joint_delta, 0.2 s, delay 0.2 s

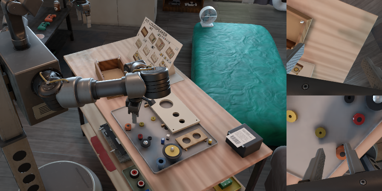R joints 106 42 -119 128 -68 -2 40, 417 -280 881, 0 1 -100, -73 -68 -1, 37. L joints -39 140 44 100 -75 35 139, 503 384 1103, 0 0 -100, 0 100 0, 110. Torso joints 699. Base. Camera -167 -1147 1892, 45 62 -64, 81 -58 1

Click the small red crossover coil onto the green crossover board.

R457611476497498437454500 L499499499499501499499500 T501 B500500500
